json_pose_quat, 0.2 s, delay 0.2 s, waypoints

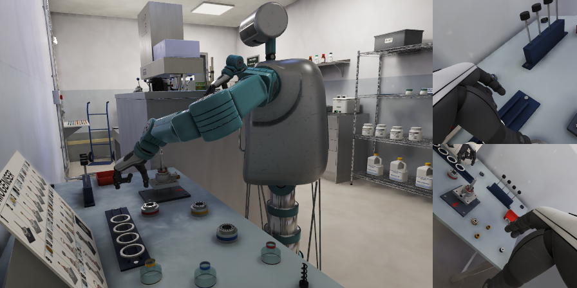R 332 -228 348, 0 0 -100, 70 71 0, 96, tips 15 -12 123, 21 106 124, 4 106 125. L 447 355 106, 13 -32 -94, -91 -40 1, 51, tips 15 -2 125, 16 -92 125, 6 -44 74. Base. Camera -109 1109 393, 32 -93 -18, -95 -32 -3
{"right": {"position": [0.332, -0.228, 0.348], "rotation": [0.001, -0.379, -0.925, 0.001], "gripper": 0.096, "thumb": [0.015, -0.012, 0.123], "index": [0.021, 0.106, 0.124], "middle": [0.004, 0.106, 0.125]}, "left": {"position": [0.447, 0.355, 0.106], "rotation": [0.099, 0.826, -0.537, 0.144], "gripper": 0.051, "thumb": [0.015, -0.002, 0.125], "index": [0.016, -0.092, 0.125], "middle": [0.006, -0.044, 0.074]}, "base": [0.000, 0.000, 0.000]}

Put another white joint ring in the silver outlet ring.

{"right": {"position": [0.331, -0.229, 0.348]}, "left": {"position": [0.448, 0.419, 0.049], "rotation": [0.093, 0.895, -0.384, 0.210]}}
